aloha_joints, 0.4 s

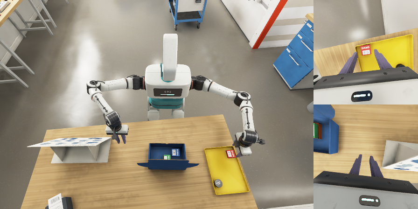R joints 131 58 -117 102 106 -87 41, 477 -313 960, 17 0 -99, 0 -100 0, 30. L joints 101 59 -90 75 86 -104 108, 508 466 912, -1 14 -99, 100 5 0, 66. Torso joints 248. Base. Camera 823 -41 1960, -54 -3 -84, -3 100 -2
[1.771, 1.029, -1.566, 1.313, 1.496, -1.814, 1.879, 0.52, 2.281, 1.004, -2.034, 1.784, 1.846, -1.515, 0.707, 0.24, 0.248, 0.000, 0.000, 0.000]

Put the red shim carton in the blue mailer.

[1.722, 1.042, -1.569, 1.338, 1.484, -1.766, 1.903, 0.55, 2.281, 1.004, -2.034, 1.783, 1.846, -1.515, 0.707, 0.24, 0.248, 0.000, 0.000, 0.000]
